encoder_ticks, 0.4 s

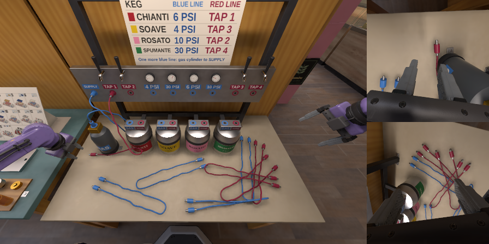R joints 108 96 87 106 65 104 43, 456 -477 334, 31 14 -94, -85 -41 -34, 94. L joints 94 90 71 99 -76 -73 -72, 467 521 138, 22 3 -97, 95 -24 21, 38. Torso joints 764. Base. Head 1 48. Camera 129 1 738, 67 1 -74, 1 -100 0
3282,3141,3043,3257,2784,3234,2535,94,3115,3074,2851,3172,1179,1215,1224,38,764,0,0,2048,2055,2594

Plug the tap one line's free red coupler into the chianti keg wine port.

3282,3141,3043,3257,2784,3235,2535,94,3069,2969,2808,3025,1255,1358,1233,38,764,0,0,2048,2054,2594
